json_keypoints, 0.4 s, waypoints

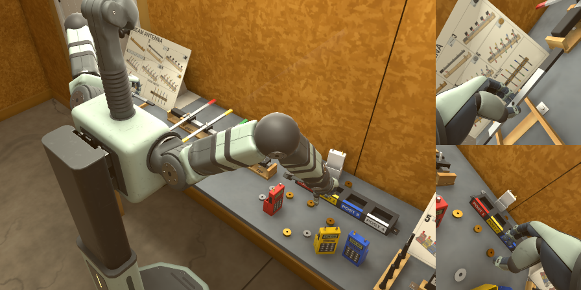R 406 -440 139, 1 0 -100, 100 2 1, 33, tips 13 17 104, 20 62 105, 5 62 105, -8 34 55. L 430 530 89, 0 0 -100, -100 0 0, 10, tips 13 -27 105, 20 -50 105, 5 -50 105, -8 -35 49. Base. Camera -376 -762 1031, 55 53 -65, 68 -73 -2
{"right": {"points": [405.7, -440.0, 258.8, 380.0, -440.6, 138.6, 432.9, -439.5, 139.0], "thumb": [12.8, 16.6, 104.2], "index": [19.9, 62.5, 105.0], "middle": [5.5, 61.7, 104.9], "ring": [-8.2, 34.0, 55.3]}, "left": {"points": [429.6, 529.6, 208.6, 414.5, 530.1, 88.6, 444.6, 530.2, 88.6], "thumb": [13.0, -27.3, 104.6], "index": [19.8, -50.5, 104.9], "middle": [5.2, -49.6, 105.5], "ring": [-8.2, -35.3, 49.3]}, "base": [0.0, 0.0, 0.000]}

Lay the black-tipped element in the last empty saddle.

{"right": {"points": [405.8, -440.5, 258.3, 380.2, -441.0, 138.2, 432.8, -439.9, 138.5], "thumb": [13.0, 16.9, 104.0], "index": [19.9, 62.6, 105.0], "middle": [5.5, 62.5, 105.1], "ring": [-8.2, 34.2, 55.7]}, "left": {"points": [440.8, 430.8, 238.2, 430.7, 431.8, 118.2, 450.7, 431.3, 118.2], "thumb": [12.5, -32.8, 103.1], "index": [19.3, -48.2, 104.3], "middle": [4.9, -45.6, 104.0], "ring": [-8.7, -35.3, 48.7]}, "base": [-0.2, 0.0, 0.000]}
